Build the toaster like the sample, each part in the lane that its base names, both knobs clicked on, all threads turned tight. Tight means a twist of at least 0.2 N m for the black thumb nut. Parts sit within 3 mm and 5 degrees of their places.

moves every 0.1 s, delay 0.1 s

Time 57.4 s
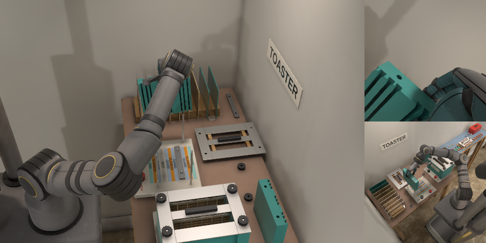C541 R490685507493596525479474594026t512519604i518557605m504557605e472675405

R500485500
R500484499t503522493m500493499
R500488499
hold
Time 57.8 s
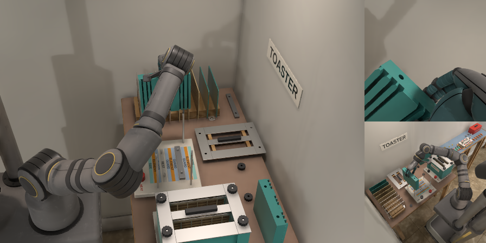C541 R490680508493597525479474594026t512519604i518557605m504558606e471673407

hold
hold
R499502499501502499500
R499504498502504499500e498505492
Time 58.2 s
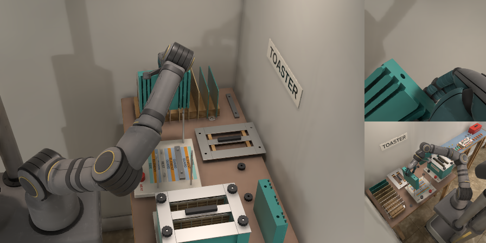C541 R490680508493596525479474594026t512519604i518557605m504557606e471673407

Re498505492
hold
hold
hold
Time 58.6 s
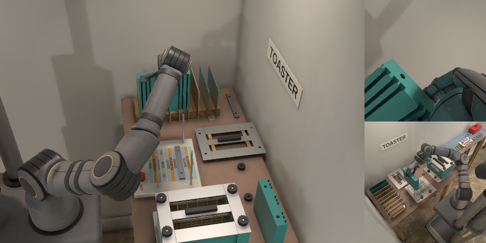C541 R490681507495596527482472594026t512519604i518557605m504557606e471674405

R500502500500500499500
R501505500
R501506500
R501505500500500499500
R500504499
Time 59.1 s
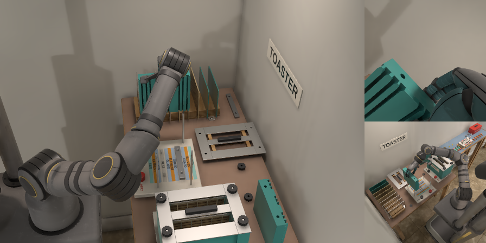C541 R490683508495596527482472594026t512519604i518557605m504557606e471675404

R500504499
R500504499
R500505500
hold
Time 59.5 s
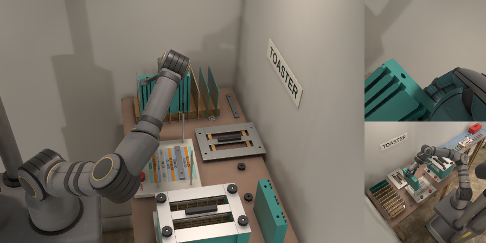C541 R490684507496596528482472594025t512519604i518557605m504557606e471675404

hold
hold
R500496500
R500489500t504522493m500492497
R500488500
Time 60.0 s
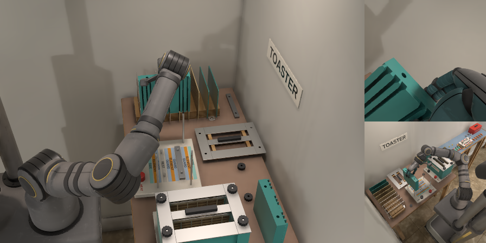C541 R490683507496596527482473594025t512519604i518557605m504557606e471675404

hold
hold
hold
hold
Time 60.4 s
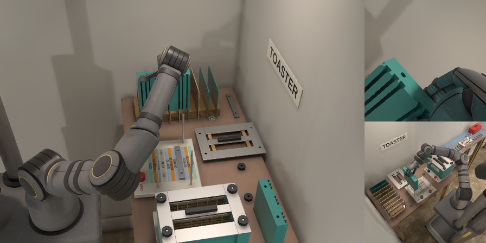C541 R490681507496596527482473594025t514519604i517557605m504557606e470674405

R501500500499496501500
R501500500499494501500t501522493
R501500500499494501500
hold
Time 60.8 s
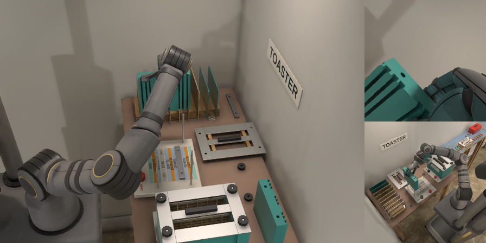C541 R490681508494596526478473594025t514519604i517557605m504557606e472675406

hold
hold
R501501499499500501500
R501504499
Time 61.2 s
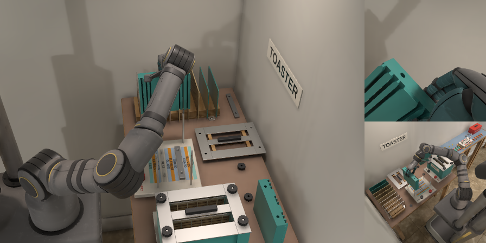C541 R490681508493596526476474594025t514519604i517557605m503557606e472675407

R501505499
R500504499
R500503499
R500503499t500522493
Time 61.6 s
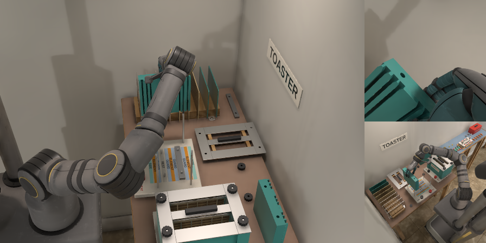C541 R490683507493597525477474594025t514519604i517557605m503557606e472675407

R500504499
R500504499
hold
R501504500
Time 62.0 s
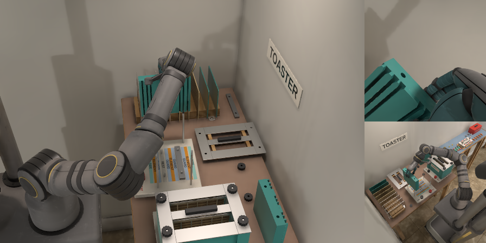C541 R490684507493597525477474594025t513519604i517557605m503557606e472675406

hold
hold
R501495500
R501489500
R500488500
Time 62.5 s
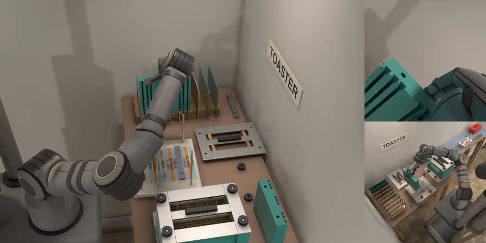C541 R490683507493597525477474594025t512519604i517557605m503557606e472675407

hold
hold
hold
hold
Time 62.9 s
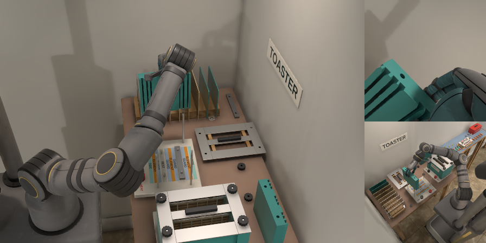C541 R490681507493597525477474594025t512519604i517557605m503557606e472674407

R500499499500503501500
R500500499500505501500
hold
hold
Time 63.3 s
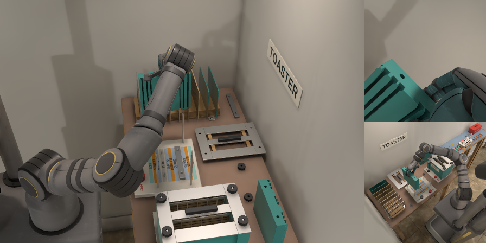C541 R490681507493597525480474595025t512519604i517557605m503557606e471673406

hold
R500501500
R499504500
R499505500
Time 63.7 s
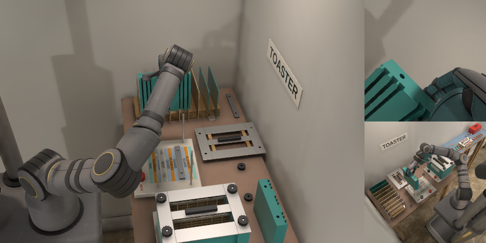C541 R490681507493597525481474595025t512519604i517557605m503557606e471674406

R500505499
R500504499
R500504499
R500503499
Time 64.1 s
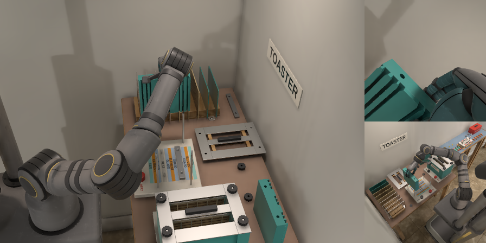C541 R490683507493597525481474595025t512519604i517557605m503557606e471674405

R500504499
hold
R500504500
hold
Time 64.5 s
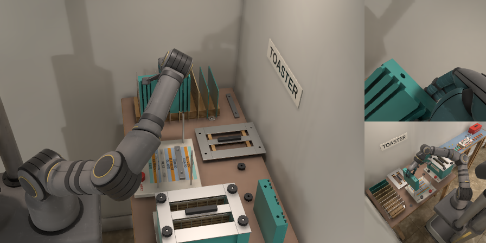C541 R490684507493596525481474595025t512520604i517557605m503557606e471674405

hold
R500495500
R500489500
R500488500
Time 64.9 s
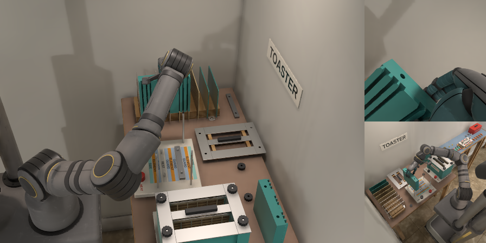C541 R490683507493597525481474595025t512519604i517557605m503557606e471674405

hold
Rt503521494m500492497
hold
hold
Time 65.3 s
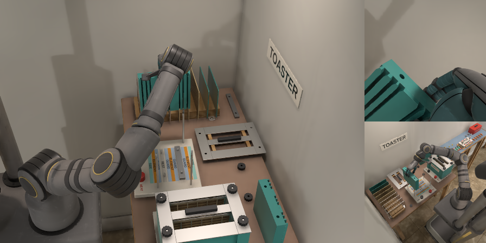C541 R490681507493597525481474595025t512519604i517557605m503557605e471673406

R505501500500504501500
R508504499499506501500
R508504499499506501500e500501498
hold
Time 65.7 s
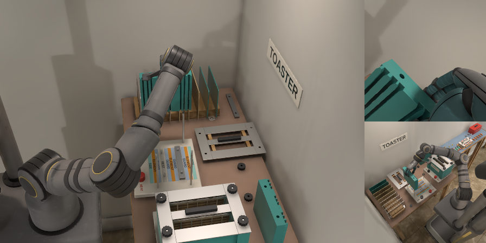C541 R492682507493597524486475596025t512519604i517557605m503557605e470673406

hold
hold
hold
hold
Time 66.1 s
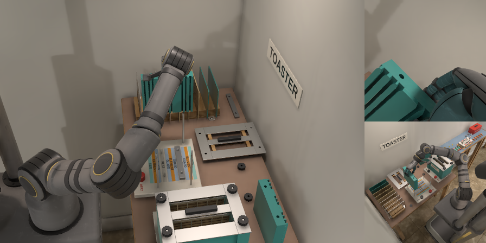C541 R492682507493597524487475596025t512519604i517557605m503557605e471673405

R501499500500499500500
R501499500500498500500
R501500500500497500500
hold
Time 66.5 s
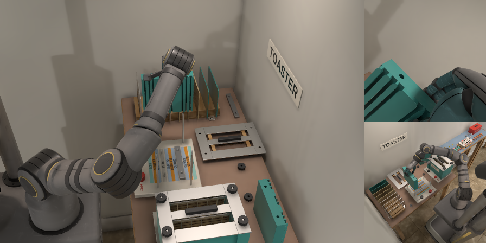C541 R492682508493597524485475596025t512519604i517557605m503557605e471674406

hold
hold
R500499498
R499499498
R499500498
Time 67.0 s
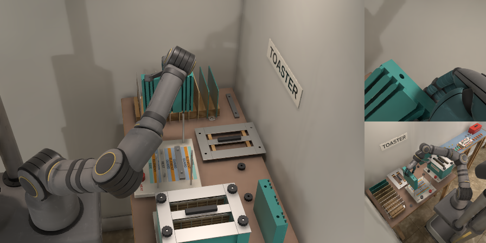C541 R492683507493597524484475596025t512519604i517557605m503557605e471674406

R499501499
R500502499
R500502499
R500503499
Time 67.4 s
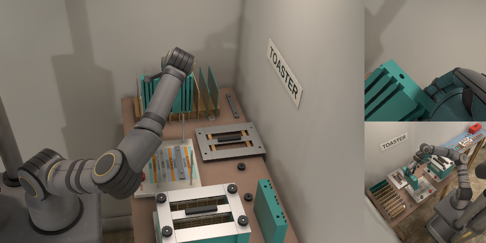C541 R492683507493597524484475596025t512519604i517557605m503557605e471674406

R500503500
hold
hold
hold
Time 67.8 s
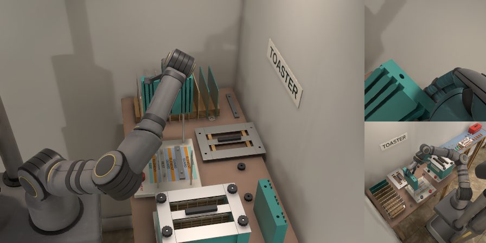C541 R492684507493597524484475596025t512519604i517557605m503557605e471675405

R502502502
R503504504
R503506504
R502506502
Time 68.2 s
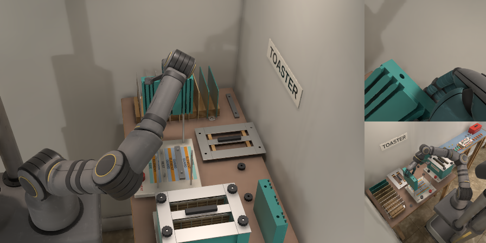C541 R492686508493597524484475596026t512519604i517557605m503557605e472675406

R501507500
R500508499t502522493i500487496
hold
hold
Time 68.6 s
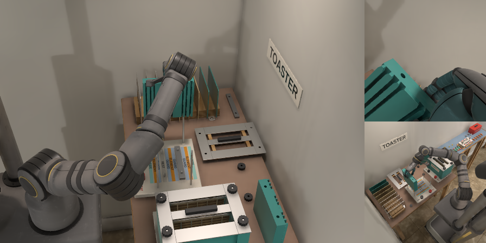C541 R493688508493597524484475596026t513519604i518557605m503557605e472676406

R500500500
hold
hold
R499506498
R498515496
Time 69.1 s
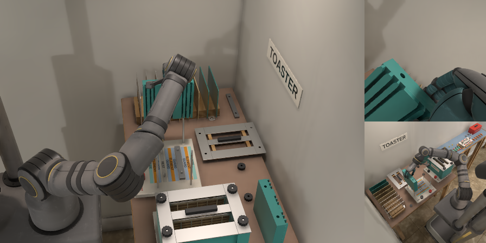C541 R493689509493597524484475596026t513519604i518557605m503557605e472676405

R498526496
R498534497
R500542499
R500548499
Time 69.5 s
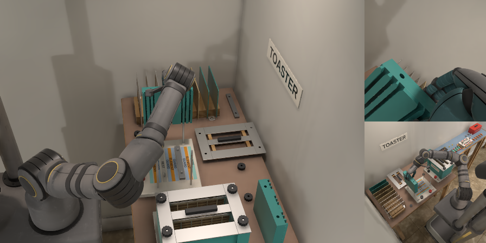C541 R492698508493597524484475596025t513519604i518557605m503557605e472680402

R500550499e504522493
R499547499e503519494
R499538500e503516496
R500527500
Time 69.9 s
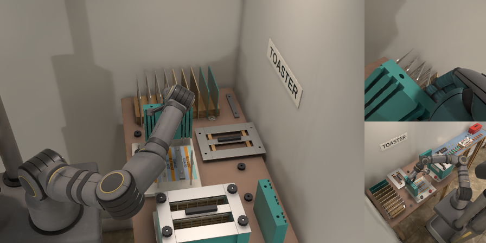C541 R492715508493597524484475596025t513519604i518557605m503557605e473686399

R500515500
hold
hold
hold
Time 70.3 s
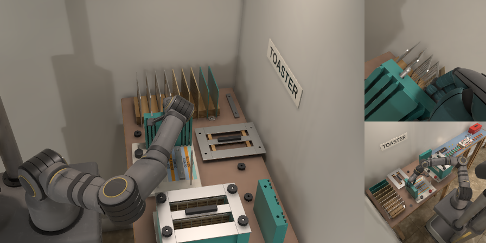C541 R492720508493597524484475596025t513519604i518557605m503557605e474688399

Rt501517496i499491498m500495498
Rt500506499i500497499m500498499
R501499500t500499500i500501500m500501500
R501496500t500499500i500501500m500501500
R501485499t500499500i500502500m500502500
R503472496500502500500t500498500i500502500m500503500
R513462484498508500500t500495500i500506500m500506500
